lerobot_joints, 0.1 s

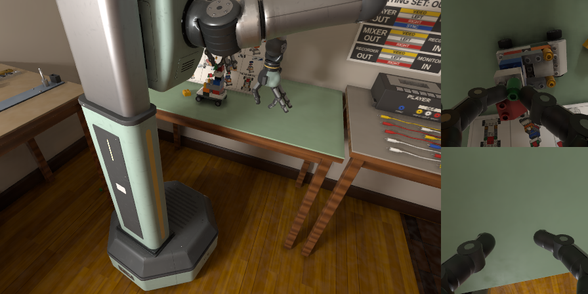R joints 119 58 -130 134 -69 0 -109, 380 -282 815, 0 0 -100, -1 -100 0, 36, tips 0 -28 145, 23 102 129, 0 26 147, -23 103 129. L joints 122 7 -103 120 -63 22 111, 361 -45 930, -1 -6 -100, 7 100 -6, 9, tips 0 13 144, 23 -77 145, 0 -14 145, -23 -79 145. Torso joints 632. Base. Camera -510 -574 1299, 68 37 -63, 52 -85 7
{"right_j1.pos": 119.1, "right_j2.pos": 58.1, "right_j3.pos": -130.4, "right_j4.pos": 134.0, "right_j5.pos": -68.7, "right_j6.pos": 0.2, "right_j7.pos": -108.8, "right_grip.pos": 28, "right_thumb_x.pos": 0.0, "right_thumb_y.pos": -27.6, "right_thumb_z.pos": 145.0, "right_index_x.pos": 23.0, "right_index_y.pos": 102.4, "right_index_z.pos": 129.4, "right_middle_x.pos": 0.0, "right_middle_y.pos": 25.9, "right_middle_z.pos": 146.9, "right_ring_x.pos": -23.0, "right_ring_y.pos": 102.6, "right_ring_z.pos": 129.2, "left_j1.pos": 121.8, "left_j2.pos": 7.5, "left_j3.pos": -102.7, "left_j4.pos": 119.7, "left_j5.pos": -63.3, "left_j6.pos": 22.3, "left_j7.pos": 110.9, "left_grip.pos": 7, "left_thumb_x.pos": 0.0, "left_thumb_y.pos": 13.0, "left_thumb_z.pos": 143.9, "left_index_x.pos": 23.0, "left_index_y.pos": -77.5, "left_index_z.pos": 145.0, "left_middle_x.pos": 0.0, "left_middle_y.pos": -13.6, "left_middle_z.pos": 145.3, "left_ring_x.pos": -23.0, "left_ring_y.pos": -78.5, "left_ring_z.pos": 145.0, "t1.pos": 632.2, "forward.pos": 0.0, "left.pos": 0.0, "turn_left.pos": 0.0}

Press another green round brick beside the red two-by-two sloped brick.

{"right_j1.pos": 119.1, "right_j2.pos": 58.1, "right_j3.pos": -130.4, "right_j4.pos": 134.0, "right_j5.pos": -68.7, "right_j6.pos": 0.2, "right_j7.pos": -108.7, "right_grip.pos": 29, "right_thumb_x.pos": 0.0, "right_thumb_y.pos": -28.0, "right_thumb_z.pos": 145.1, "right_index_x.pos": 23.0, "right_index_y.pos": 102.5, "right_index_z.pos": 129.5, "right_middle_x.pos": 0.0, "right_middle_y.pos": 26.3, "right_middle_z.pos": 146.9, "right_ring_x.pos": -23.0, "right_ring_y.pos": 102.1, "right_ring_z.pos": 128.9, "left_j1.pos": 121.1, "left_j2.pos": 7.3, "left_j3.pos": -103.2, "left_j4.pos": 119.8, "left_j5.pos": -63.1, "left_j6.pos": 21.3, "left_j7.pos": 110.8, "left_grip.pos": 0, "left_thumb_x.pos": 0.0, "left_thumb_y.pos": -9.3, "left_thumb_z.pos": 132.0, "left_index_x.pos": 23.0, "left_index_y.pos": -77.6, "left_index_z.pos": 144.9, "left_middle_x.pos": 0.0, "left_middle_y.pos": 20.8, "left_middle_z.pos": 124.4, "left_ring_x.pos": -23.0, "left_ring_y.pos": -78.2, "left_ring_z.pos": 145.2, "t1.pos": 632.3, "forward.pos": 0.1, "left.pos": -0.1, "turn_left.pos": 0.0}
